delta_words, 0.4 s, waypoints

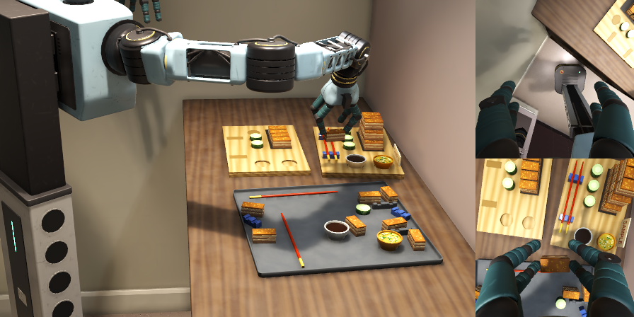R 243 641 1568, -7 94 32, 98 0 22, 39, tips 19 -28 131, 19 28 131, -19 30 132, -19 -30 131. L -264 454 1899, 0 100 0, 65 0 -76, 112, tips 19 66 131, 19 -66 131, -19 -66 131, -19 66 131. Base. Camera 789, 1 43 90, 100 -2 0

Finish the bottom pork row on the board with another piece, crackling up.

R left 51 down 2 away 117 tipaway 1 cw 1 open 1t500500500i500500500m500490498r500510498 L near 1 tipaway 0 B500500500
